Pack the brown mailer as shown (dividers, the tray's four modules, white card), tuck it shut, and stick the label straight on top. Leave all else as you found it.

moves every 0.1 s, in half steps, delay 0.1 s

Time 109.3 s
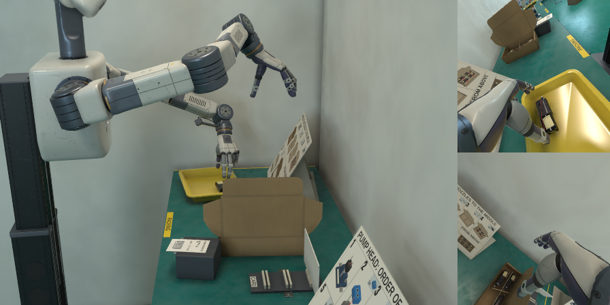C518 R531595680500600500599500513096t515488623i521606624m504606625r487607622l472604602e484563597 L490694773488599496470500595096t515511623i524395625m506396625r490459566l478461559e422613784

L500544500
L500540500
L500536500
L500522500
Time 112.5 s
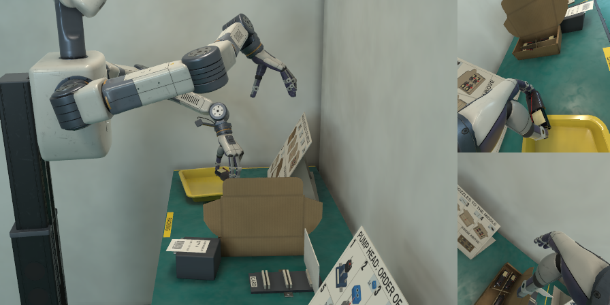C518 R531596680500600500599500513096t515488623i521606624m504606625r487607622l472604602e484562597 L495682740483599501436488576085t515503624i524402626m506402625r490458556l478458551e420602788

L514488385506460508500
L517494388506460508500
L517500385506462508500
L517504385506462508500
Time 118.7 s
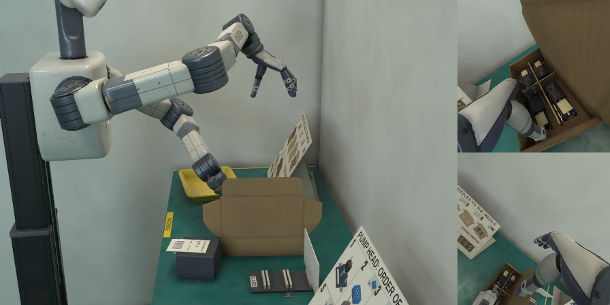C518 R532596680500600500599500513096t515488623i521606624m504606625r487607622l472604602e484563597 L506699665499599484400499499091t515506624i524402627m506398625r489457556l478458551e451627748

L500452500e510476510
L501466501t500504499r500500501e510478507
L501484501t500500501r500501502l500501501
Lr500502506l501502505
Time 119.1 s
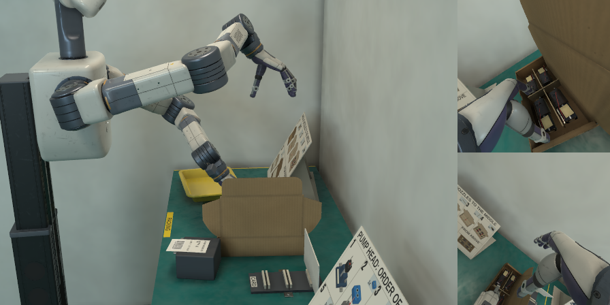C518 R531596680500600500599500513096t515488623i521606624m504606625r487607622l472604602e484563597 L505691666499599484400499499095t515510623i524403627m506399625r489457556l478458551e453623750

Lt500497501i500495498r500501504l500502504
Ll501502506
Lr501502503
Lr501502504l501500504
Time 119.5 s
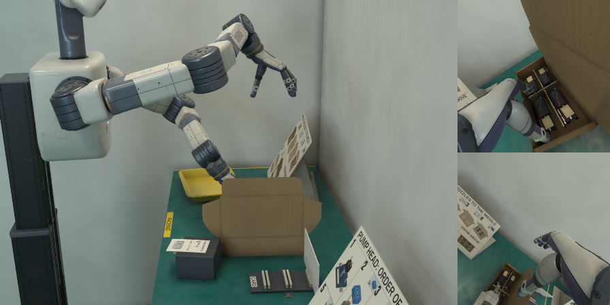C518 R532596680500600500599500513096t515488623i521606624m504606625r487607622l472604602e484563597 L505690665499599484400499499092t515508624i524402627m506399625r490459561l478461556e453623750

Ll501500502
Lr500500502l500500501
hold
L499494499r499499501
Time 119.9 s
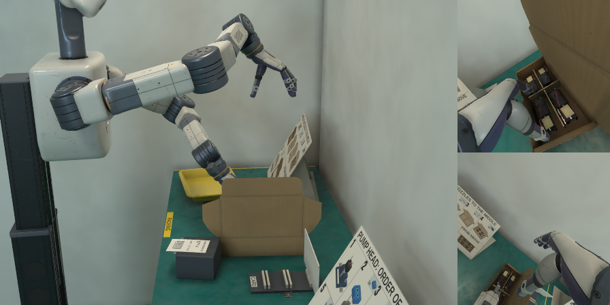C518 R532596680500600500599500513096t515488623i521606624m504606625r487607622l472604602e484563597 L505690665499599484400499499092t515507624i524402627m506399625r490461565l479461559e453623750

L499462499
L501426501r500499501
L501410501e515454514
L500408500e516452512
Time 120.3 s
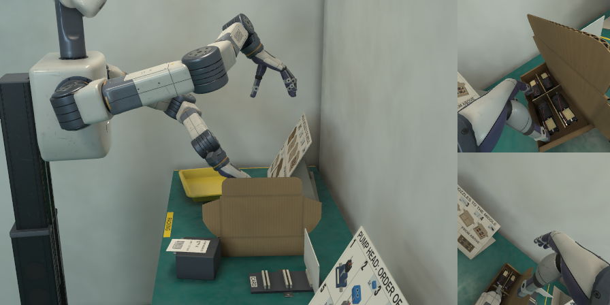C518 R531595680500600500599500513096t515488623i521606624m504606625r487607622l472604602e484563597 L505677665499599484400499499092t515507624i524402627m506399625r490460566l478461559e455617752

L500410500e514456508
L500412500e513456507
L500408500500500500500e513452507
L500410500e513452504
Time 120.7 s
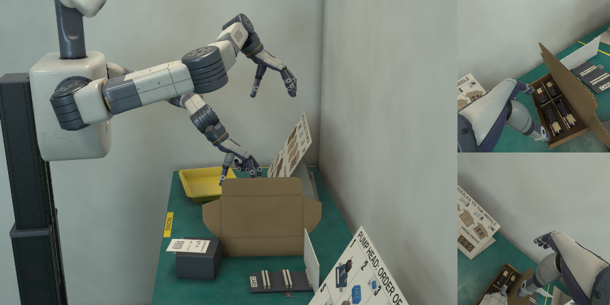C518 R532596680500600500599500513096t515488623i521606624m504606625r487607622l472604602e484563597 L505657665499599484400499499092t515507624i524402627m506399625r490460566l478461559e458607754

L500410500e511452502
L500416500e510456501
L500450500e507470498
L500484500e501492501
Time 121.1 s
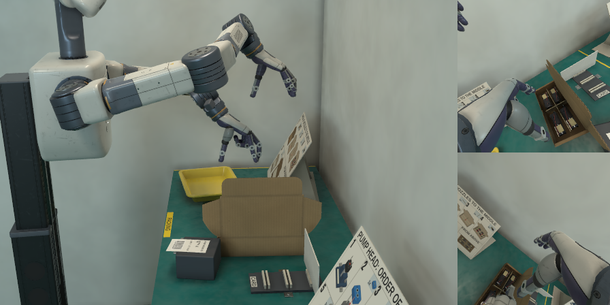C518 R531596680500600500599500513096t515488623i521606624m504606625r487607622l472604602e484563597 L505641665500599484400499499092t515507624i524402627m506399625r490460566l478461559e460600754

hold
L500502500
B500500499
B500497491
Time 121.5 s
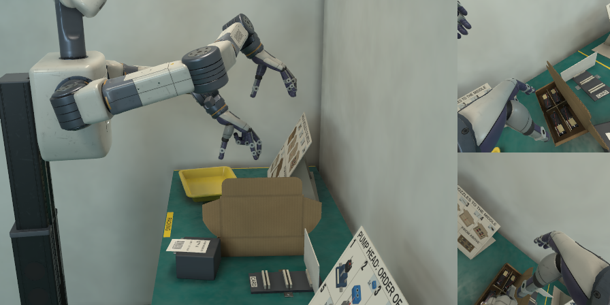C518 R532596680500600500599500513096t515488623i521606624m504606625r487607622l472604602e484563597 L505640665499599484400499499092t515507624i524402627m506399625r490460566l478461559e460599754

B499493476
B498488460
B499484447
B500482438
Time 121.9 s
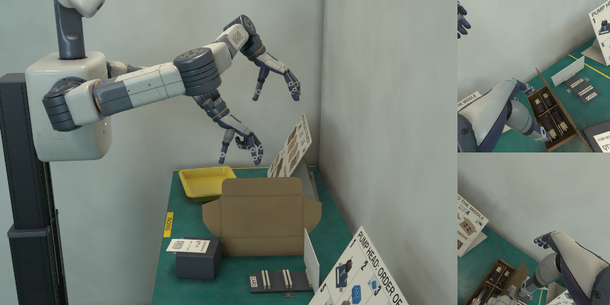C518 R533595658500600500600500502096t515488623i521606624m504606625r487607622l472604602e477563580 L506640647497599484401499510092t515507624i524402627m506399625r490460566l478461559e471599739

B500481434
B501481434
B502483440
B502486449
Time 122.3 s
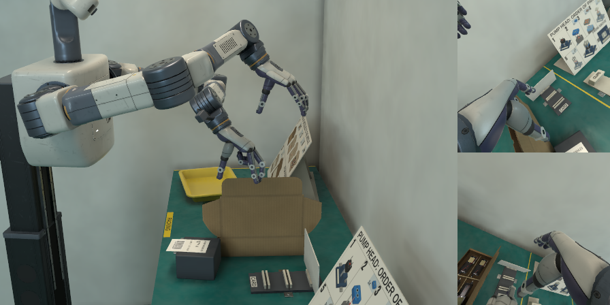C518 R533596618500600500598500482096t515488623i521606624m504606625r487607622l472604602e462563554 L503640612494599485404499530092t515507624i524402627m506399625r490460566l478461559e487599711

B502490462
B502495478
hold
hold
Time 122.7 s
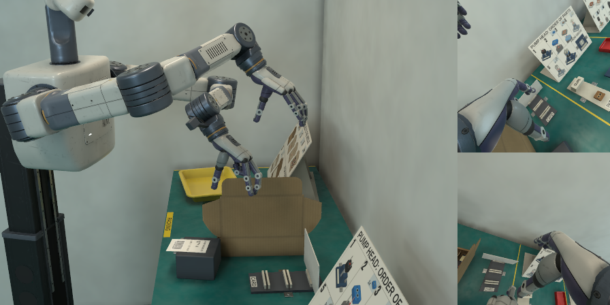C518 R530596602500600501597500474096t515488623i521606624m504606625r487607622l472604602e455563544 L501640599493599486407499537092t515507624i524402627m506399625r490460566l478461559e493599699

hold
hold
hold
hold
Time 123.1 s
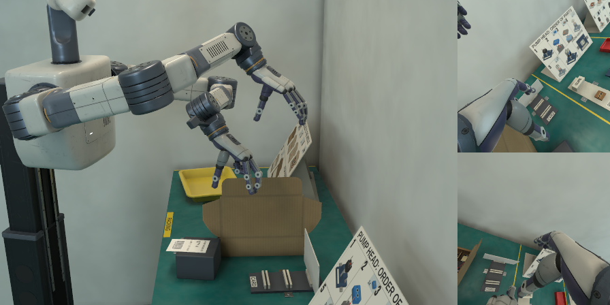C518 R530595604500600500597500475096t515488623i521606624m504606625r487607622l472604602e456563545 L501640600493599485407499537092t515507624i524402627m506399625r490460566l478461559e492599700

hold
hold
hold
hold
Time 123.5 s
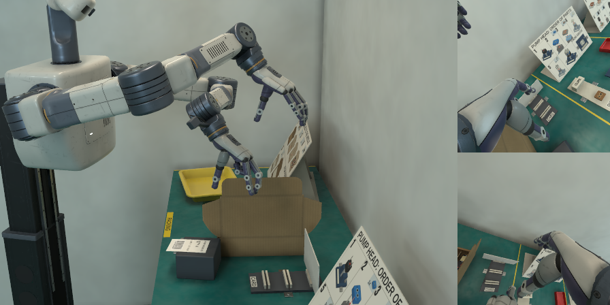C518 R531596604500600500597500475096t515488623i521606624m504606625r487607622l472604602e456563545 L501640600493599485407499537092t515507624i524402627m506399625r490460566l478461559e492599699

R497522456
R494544415
R484556400
R471556408
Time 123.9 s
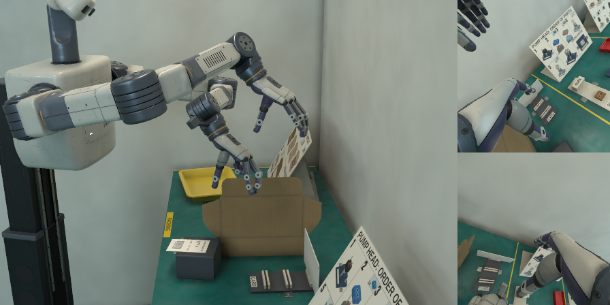C518 R529603590500600500597500475096t515488623i521606624m504606625r487607622l472604602e450567533 L501640600493599485407499537092t515507624i524402627m506399625r490460566l478461559e492599700

R456558418
R446558428
R442560427
R441562426
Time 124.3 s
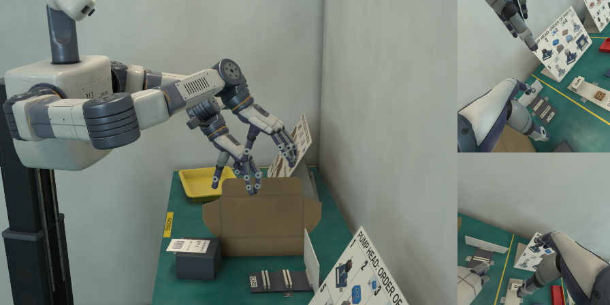C518 R518616572501600500597499475096t515488623i521606624m504606625r487607622l472604602e438575516 L501640600493599485407499537092t515507624i524402627m506399625r490460566l478461559e492599700

R441562426
R441562426
R441560429
R442560430
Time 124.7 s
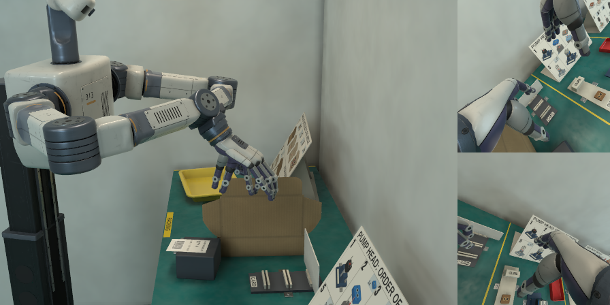C518 R505630556501600500597499475096t515488623i521606624m504606625r487607622l472604602e421582504 L501640600493599485407499537092t515507624i524402627m506399625r490460566l478461559e492599700

R441560429
R438558432
R430560438
R423558448
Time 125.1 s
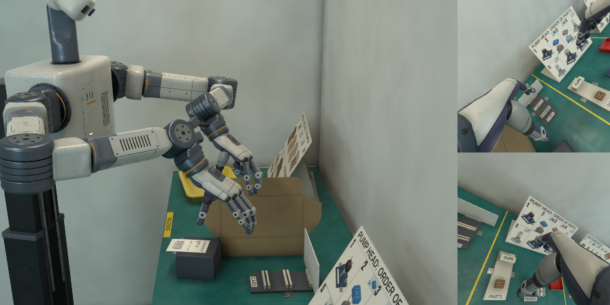C518 R491643541500600500597500475096t515488623i521606624m504606625r487607622l472604602e401588496 L501640600493599485407499537092t515507624i524402627m506399625r490460566l478461559e492599700

R417552463
R416548473
R447528486
R481510496
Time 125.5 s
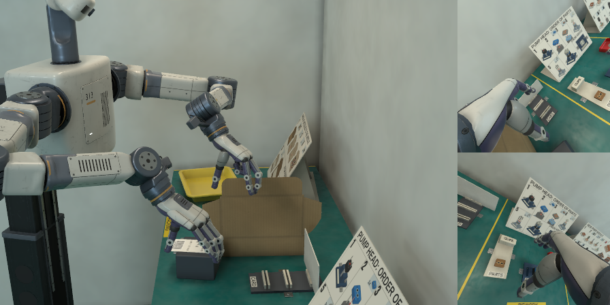C518 R475653535501600500597499475096t515488623i521606624m504606625r487607622l472604602e383589494 L501640600493599485407499537092t515507624i524402627m506399625r490460566l478461559e492599700

R500502500
hold
hold
hold
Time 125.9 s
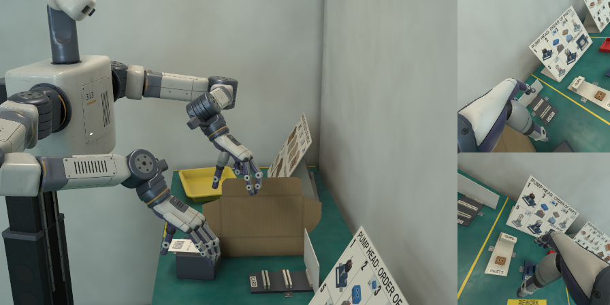C518 R475653535500600500597500475096t515488623i521606624m504606625r487607622l472604602e383589494 L501640600493599486407499537092t515507624i524402627m506399625r490460566l478461559e492599699

hold
Lt500501499i499495498m500499500r500500503l501500501
Lt500503499i498493498m499497500r499499524l501502514
Lt500504499i498492498m498496500r496473551l499490538
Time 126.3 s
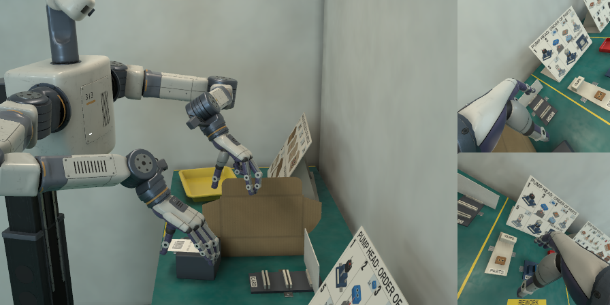C518 R475653535500600500597500475096t515488623i521606624m504606625r487607622l472604602e383589494 L501640600493599486407499537094t515508624i523401626m506398625r490461572l479462562e492599699

Lt500504499m498496500r497446552l493459547
R500500500 Lr498436530l492438530
Ll494448507
Lr501481498l498473495
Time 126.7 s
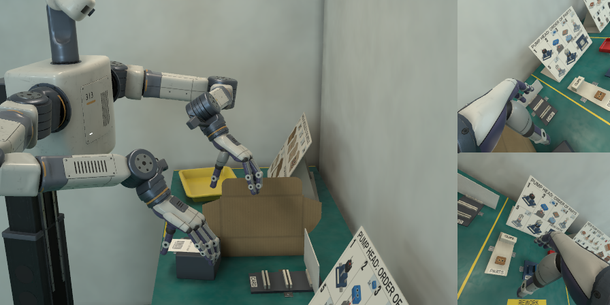C518 R475653535500600500597500475096t515488623i521606624m504606625r487607622l472604602e383589494 L501640600493599486407499537096t515512623i521397625m504394625r487399623l472407608e492599699

Lr500494499l501491496
Ll501495498
Ll500496498e504470501
Le507442501
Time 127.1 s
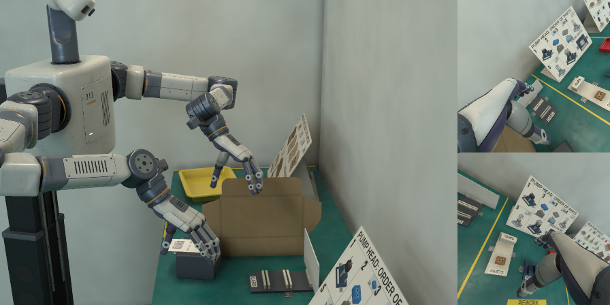C518 R475653535500600500597500475096t515488623i521606624m504606625r487607622l472604602e383589494 L501640600493599485407499537096t515512623i521396625m504394625r487394622l472398603e493596700

Le506434497
Le504432496
Le501428496
Le498430493
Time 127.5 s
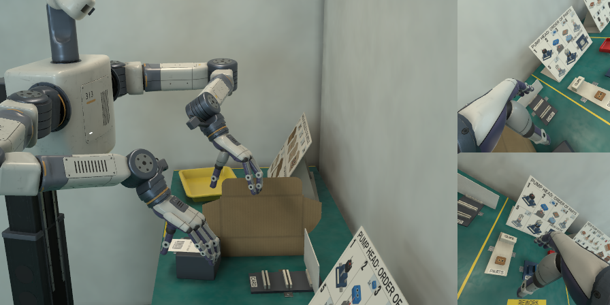C518 R475653535500600500597500475096t515488623i521606624m504606625r487607622l472604602e384589494 L501640600493599485407499537096t515512623i521396625m504394625r487394622l472396602e494581699

Le495440487
hold
hold
hold
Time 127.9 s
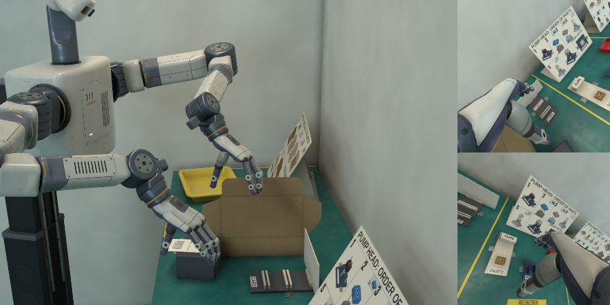C518 R475653535500600500597500475096t515488623i521606624m504606625r487607622l472604602e383589494 L501640600493599486407499537096t515512623i521396625m504394625r487394622l472396602e493573697

hold
L520514502501496499500t500494501i500503500m500504500r500503500l500503502
L540526501504490498500t500483501i500512500m500512500r500512500l501509505
L548530501504490498500t500483501m500512500
L548530501504490498500t500486500i500508499m500512500r500510499l501509504
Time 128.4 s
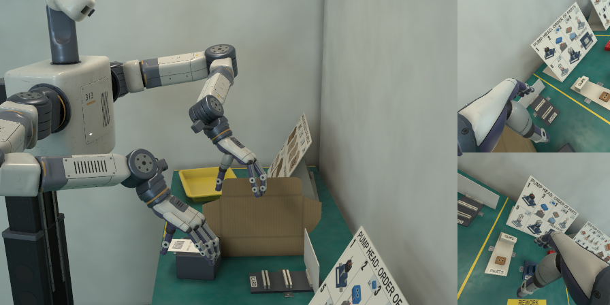C518 R475653535500600500597500475096t515488623i521606624m504606625r487607622l472604602e383589494 L506644601494599487405499532083t515501624i521405627m504402625r487401622l472402605e493576696

L547532503504490498500t500486500i500509499m500512500r500510499l500508503e502510486
L547530503504488498500t500485500i500513500m500512500r500511500l500509502
L545528501504488498500t500485500i500512500m500512500r500512500l500513501
L545530501504490498500t500490500i500512500m500512500r500512500l500512500
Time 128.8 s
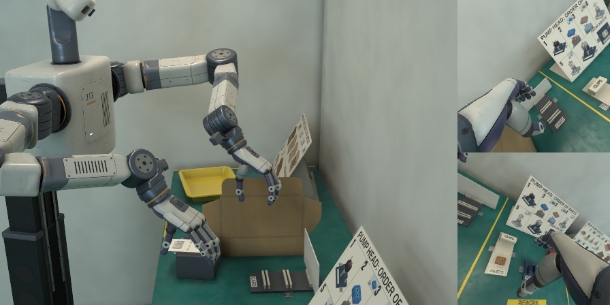C518 R475653535500600500597500475096t515488623i521606624m504606625r487607622l472604602e383589494 L517651601496599490403498524052t515484624i521418625m504416625r487414622l473413609e494579692

L548530501503490497500t500498500i500511500m500512500r500512500l500511500
L545530501503490497500t500499500i500505500m500505500r500510500l500504500
L545530501504490498500t500499500i500504500m500505500r500505500l500505500e501512476
L545530501504488498500t500498500r500503500
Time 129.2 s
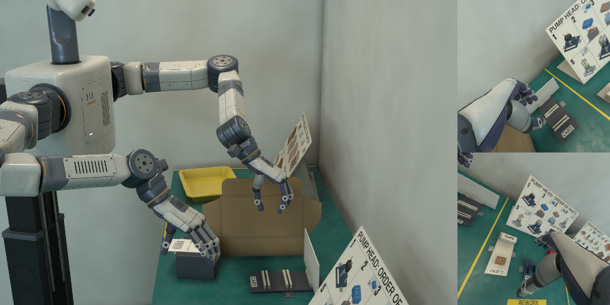C518 R475653535500600500597500475096t515488623i521606624m504606625r487607622l472604602e383589494 L527658602498600493401499517035t515478624i521429625m504428625r487428622l473425609e494583688

L545530501504488498500i500502500m500501500
L547530503504490498500t501493498i500505499m500502499
L548528501504490498500t500497500i500502500m500501500
L545530501504490498500t501493498i500504499m500503499
